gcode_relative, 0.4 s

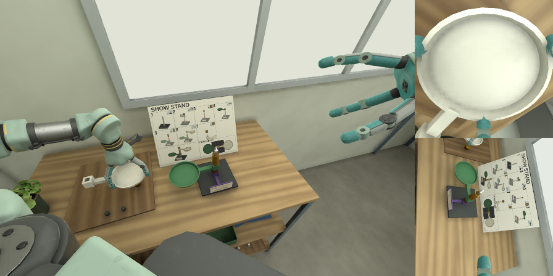R 466 -72 1352, -9 84 -54, 95 24 20, 142, tips 0 -82 147, 71 41 147, -71 41 147. L 324 480 985, 0 0 -100, 36 -93 0, 123, tips 0 72 147, 59 -34 147, -60 -35 147. Base. Head 25 42. Camera 101 37 1519, 67 31 -67, 42 -91 0

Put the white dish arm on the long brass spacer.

T1 G91 G1 X-0.4 Y0.1 Z0.2
T2 G91 G1 X58.5 Y-81.5 Z46.7 A0.0 B0.0 C-0.3 S108.3
T2 M100 (middle) -0.6 1.4 0.9
